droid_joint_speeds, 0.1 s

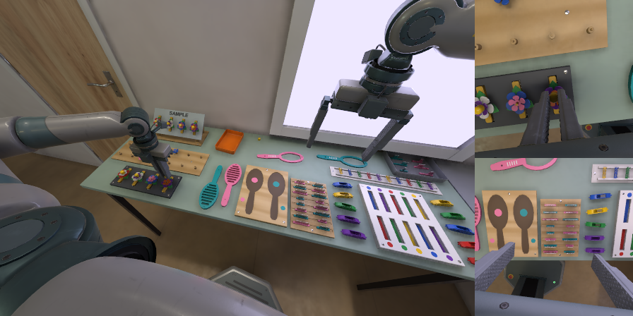R joints 116 31 -96 112 -67 89 -101, 511 -108 296, 0 0 -100, 0 -100 0, 128. L joints 68 87 -79 131 82 -82 53, 387 454 60, 0 0 -100, 15 -99 0, 14. Torso joints 677. Base. Camera 128 31 593, 63 25 -74, 36 -93 0

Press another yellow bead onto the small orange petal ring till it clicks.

[0.00, 0.00, 0.00, 0.00, 0.00, 0.00, 0.00, 0.00, -0.04, 0.04, -0.03, 0.08, -0.05, 0.05, 0.05, 1.00, 0.000, 0.000, 0.000, 0.00]
